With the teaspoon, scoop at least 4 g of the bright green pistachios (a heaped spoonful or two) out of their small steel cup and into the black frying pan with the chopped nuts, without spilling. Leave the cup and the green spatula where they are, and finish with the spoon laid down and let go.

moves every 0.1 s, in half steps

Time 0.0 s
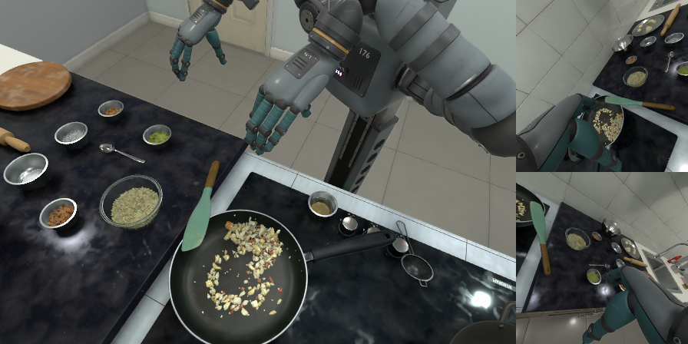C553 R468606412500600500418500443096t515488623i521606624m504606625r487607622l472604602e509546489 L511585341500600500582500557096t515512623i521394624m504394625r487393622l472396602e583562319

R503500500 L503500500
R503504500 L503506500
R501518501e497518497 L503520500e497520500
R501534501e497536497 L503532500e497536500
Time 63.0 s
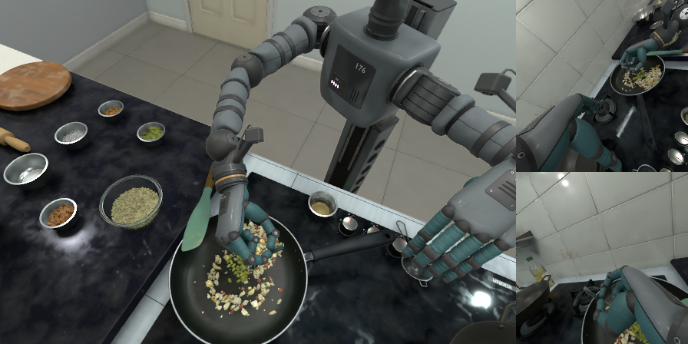C553 R508619296570550449450484415000t519536606i521553609m506545563r489543556l478542551e496605408 L567594296500600500582500557096t515512623i521394624m504394625r487393622l472396602e630594319

R498486510
R496470516501498504500
R490452524503498509500
R484442535504496513500
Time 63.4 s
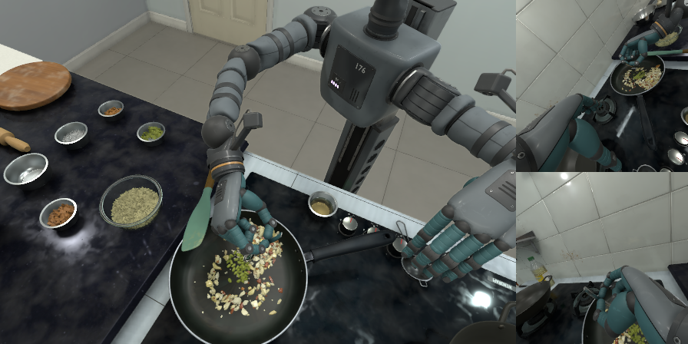C553 R506612299568554450451483414000t519536606i521553609m506545563r489543556l478542551e494601410 L567594296500600500582500557096t515512623i521394624m504394625r487393622l472396602e630594319

R471450551507494521500
R462470562508494526500
R457490570508494528500
R455504574509492533500e472474549
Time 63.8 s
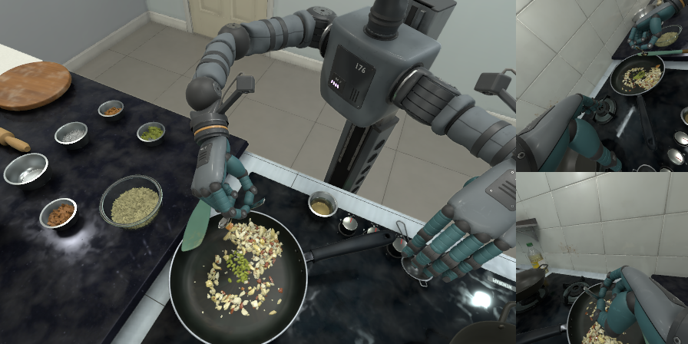C553 R498607311560567456458480412000t519536606i521553609m506545563r489543556l478542551e488593419 L567594296500600500582500557096t515512623i521394624m504394625r487393622l472396602e630594319

R454510576509492533500e475476552
R452512574509492533500
R451516576509492533500
R450520577509492533500
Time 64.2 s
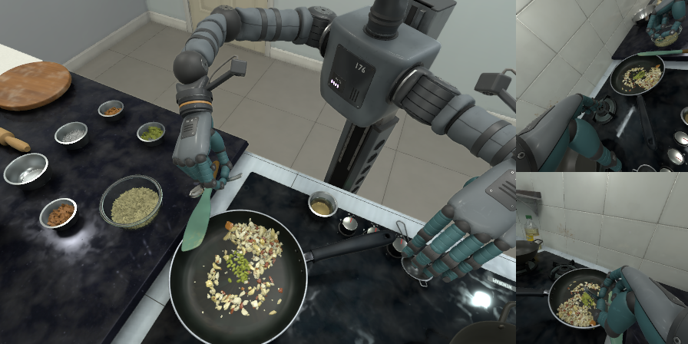C553 R485612329540585466470477408000t519536606i521553609m506545563r489543556l478542551e482589432 L567594296500600500582500557096t515512623i521394624m504394625r487393622l472396602e630594319

R447526577508492531500
R447532577508492531500e487502552
R448540576508494531500e489502555
R448544573508494531500
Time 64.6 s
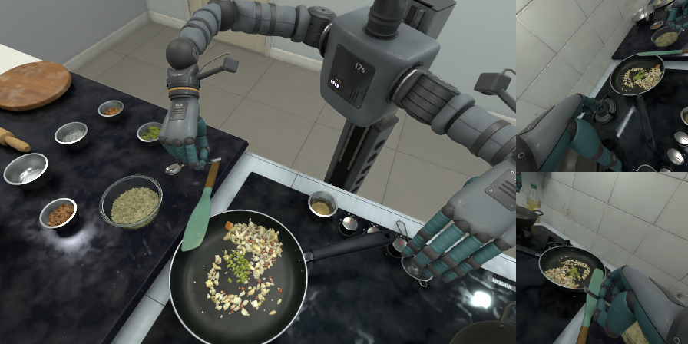C553 R474619344523593472479476405000t519536606i521553609m506545563r489543556l478542551e479589446 L567594296500600500582500557096t515512623i521394624m504394625r487393622l472396602e630594319

R447550571508494528500
R448556570507494527500
R450560566507494527500
R453564560505496526500e499520540
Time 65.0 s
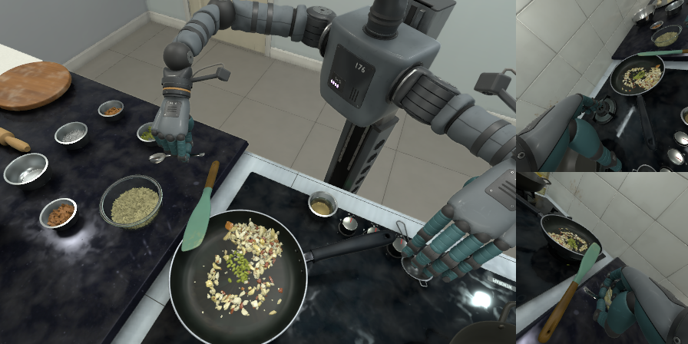C553 R460633361501598478490478403000t519536606i521553609m506545563r489543556l478542551e478594458 L567594296500600500582500557096t515512623i521394624m504394625r487393622l472396602e630594319

R461570552504496521500
R468574542504498516500
R478568529503498511500
R487556518501498507500
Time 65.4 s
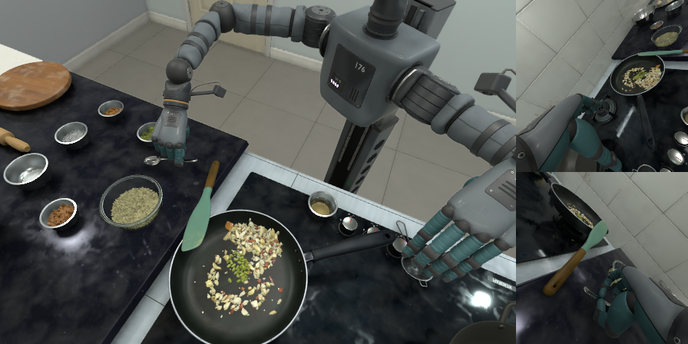C553 R453648369490597480494479402000t519536606i521553609m506545563r489543556l478542551e478600464 L567594296500600500582500557096t515512623i521394624m504394625r487393622l472396602e630594319

R496540510501500504500
R500528506
R501518501
R501510501
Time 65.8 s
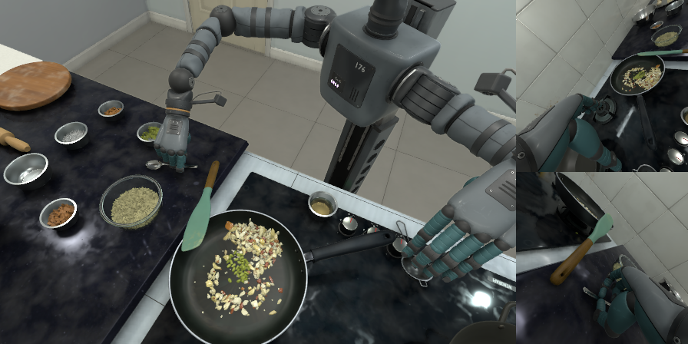C553 R452654369489597481494480402000t519536606i521553609m506545563r489543556l478542551e478603464 L567594296500600500582500557096t515512623i521394624m504394625r487393622l472396602e630594319

R501504501
hold
hold
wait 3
R501500501
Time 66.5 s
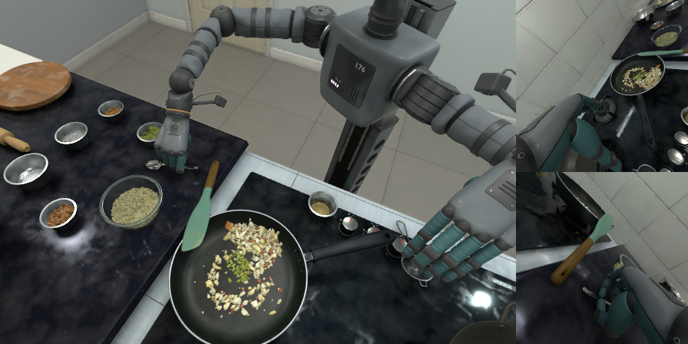C553 R452655369489597481494480402000t519536606i521553609m506545563r489543556l478542551e478603464 L567594296500600500582500557096t515512623i521394624m504394625r487393622l472396602e630594319

R500500500
R501500501499500499500
hold
hold
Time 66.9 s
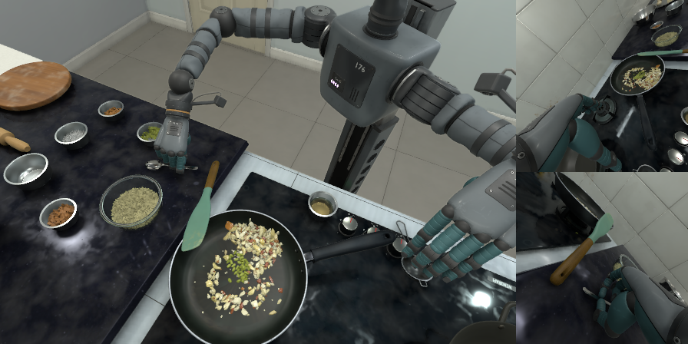C553 R452655369490597480494480402000t519536606i521553609m506545563r489543556l478542551e478604464 L567594296500600500582500557096t515512623i521394624m504394625r487393622l472396602e630594319

Rt501504499i499494496
Rt501501500i500498499
Rt500499500i500501500
Rt500498500
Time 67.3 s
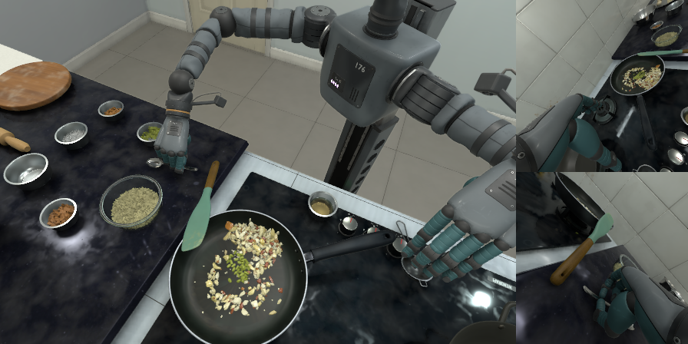C553 R452655369490597480494480402000t519536606i520553609m506545563r489543556l478542551e478604464 L567594296500600500582500557096t515512623i521394624m504394625r487393622l472396602e630594319

Rt500497500i501503500
Rt499495500i500507500m500499502r500499502l500499501
Rt499492502i499511500m500499506r500499504l501499504
Rt499494501i498509499m500498507l501497504
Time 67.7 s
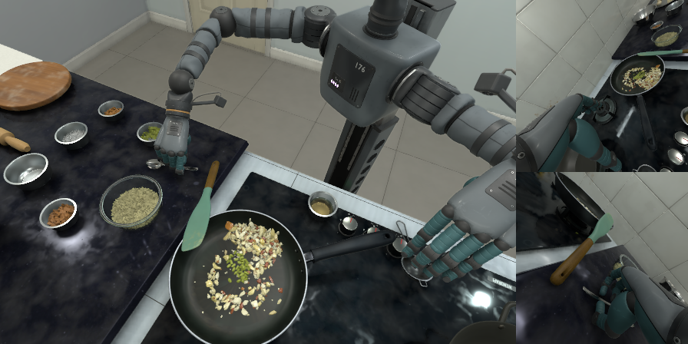C553 R452655369490597480494480402006t518531606i521560609m506544565r490542558l478541552e478604464 L567594296500600500582500557096t515512623i521394624m504394625r487393622l472396602e630594319

Rt499498500i497505499m500499507r500499506l501499505
Rm500500506r500500504
Rl500500503
Rr500500502
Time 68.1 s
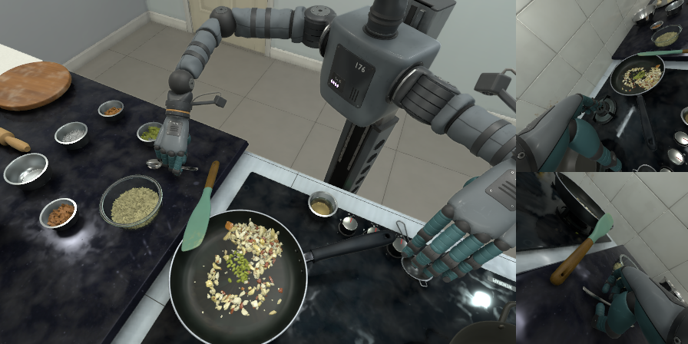C553 R452655369490597480494480402010t517529606i518565608m506543573r490541563l478539557e478604464 L567594296500600500582500557096t515512623i521394624m504394625r487393622l472396602e630594319

Rm500500501r500500502l500500502
Rm500500501
Rr500499501l501500501
R501496501r500499501l501500501
R500488503
R500478503
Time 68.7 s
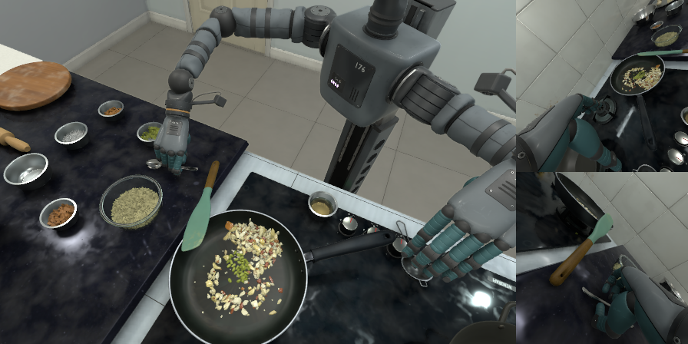C553 R452654369490597480494480402010t517529606i518565608m506543574r490540565l479539560e478603464 L567594296500600500582500557096t515512623i521394624m504394625r487393622l472396602e630594319

R501458501e499478499
R503438503e500470500
R501422504e500468497
R500416503e501466496
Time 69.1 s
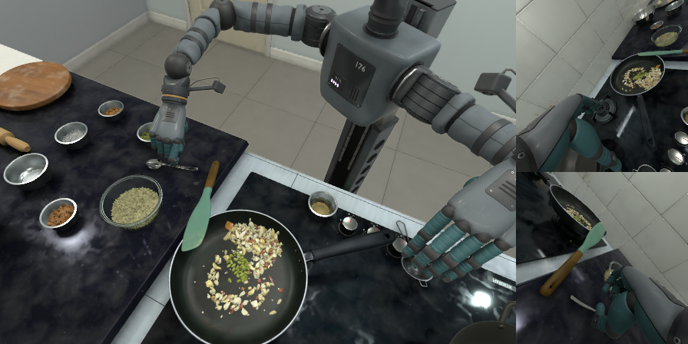C553 R452641369489597480494479402010t517529606i518565608m506543574r490540566l479539560e479597465 L567594296500600500582500557096t515512623i521394624m504394625r487393622l472396602e630594319

R501428501
R503450503
R500474503
hold
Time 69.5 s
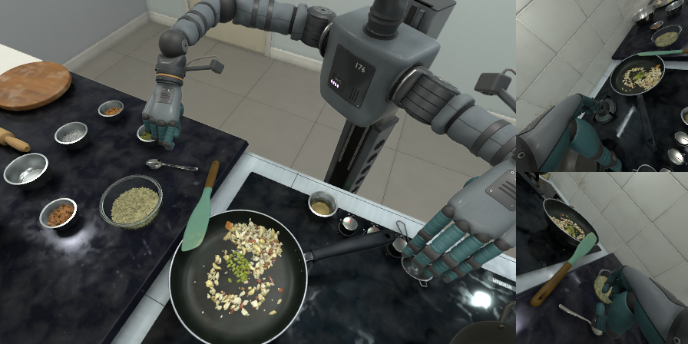C553 R452630369489597480494479402010t517529606i518565608m506543574r490540566l479539560e479593464 L567594296500600500582500557096t515512623i521394624m504394625r487393622l472396602e630594319

hold
hold
R503500503
hold
hold
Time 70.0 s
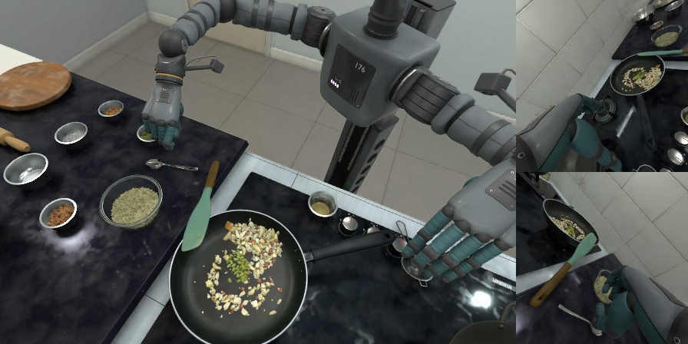C553 R452630369490597480494480402010t517529606i518565608m506543574r490540566l479539560e479593464 L567594296500600500582500557096t515512623i521394624m504394625r487393622l472396602e630594319

hold
hold
hold
hold
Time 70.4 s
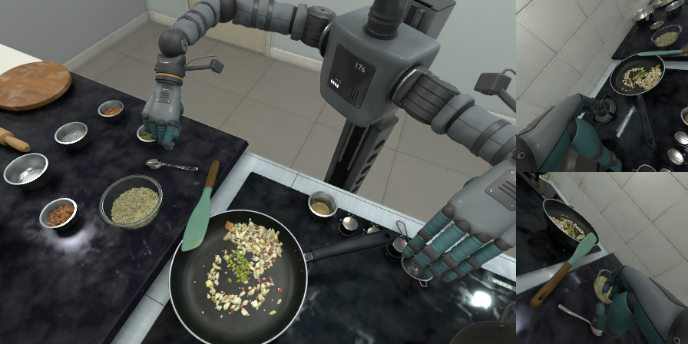C553 R452630369490597480494480402010t517529606i518565608m506543574r490540566l479539560e479593464 L567594296500600500582500557096t515512623i521394624m504394625r487393622l472396602e630594319

hold
hold
hold
hold
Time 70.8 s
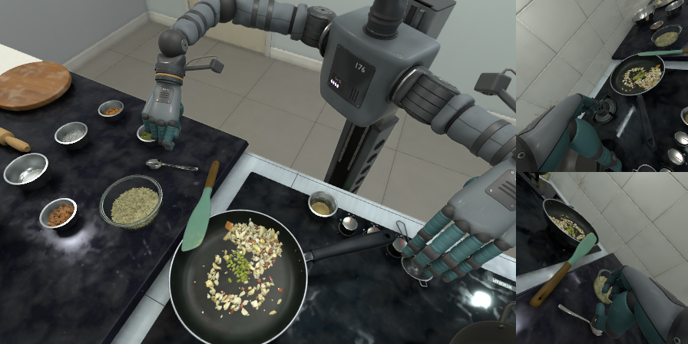C553 R452630369490597480494480402010t517529606i518565608m506543574r490540566l479539560e479593464 L567594296500600500582500557096t515512623i521394624m504394625r487393622l472396602e630594319

done
